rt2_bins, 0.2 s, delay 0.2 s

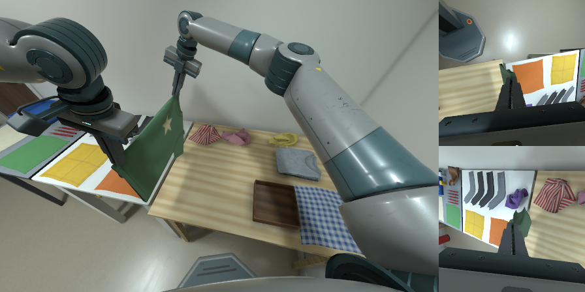R 768 116 348, 13 40 -91, -28 -86 -42, 4. L 408 237 350, 8 24 -97, 30 92 26, 4. Base. Camera 136 -7 661, 68 -8 -73, -11 -99 0

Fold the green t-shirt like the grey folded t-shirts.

0 124 114 119 128 128 128 247 124 114 119 128 128 128 247 128 128 128
